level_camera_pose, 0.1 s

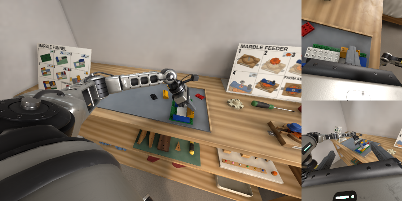R 380 104 15, -60 10 79, 80 -1 60, 110. L 207 381 394, 65 74 -17, -26 1 -96, 0. Base. Head 43 40. Camera 1238, 0 64 76, 100 0 0
R595526254440510579580499560110 L552595348565574483474501404000 B500500500 E500500

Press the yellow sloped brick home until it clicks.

L551596349564575483474501404000 E499500
